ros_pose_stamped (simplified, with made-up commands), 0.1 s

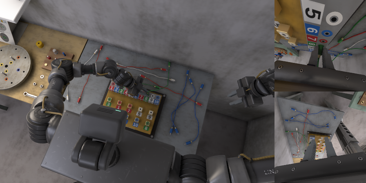R 411 -380 407, -13 28 -95, -91 -42 0, 26. L 421 4 86, 0 -69 -72, 100 -1 1, 13. Base. Camera 83 -101 1238, 27 13 -95, 32 -95 -4
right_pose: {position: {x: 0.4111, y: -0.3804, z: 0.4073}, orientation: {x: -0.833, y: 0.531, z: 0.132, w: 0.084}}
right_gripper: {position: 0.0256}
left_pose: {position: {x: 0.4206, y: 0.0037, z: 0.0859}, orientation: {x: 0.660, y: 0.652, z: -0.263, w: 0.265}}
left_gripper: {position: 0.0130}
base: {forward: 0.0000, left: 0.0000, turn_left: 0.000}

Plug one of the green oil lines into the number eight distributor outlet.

right_pose: {position: {x: 0.4131, y: -0.3809, z: 0.4066}, orientation: {x: -0.833, y: 0.531, z: 0.132, w: 0.084}}
left_pose: {position: {x: 0.4207, y: 0.0035, z: 0.0750}, orientation: {x: 0.661, y: 0.656, z: -0.258, w: 0.259}}
left_gripper: {position: 0.0000}
base: {forward: -0.0001, left: 0.0000, turn_left: 0.000}
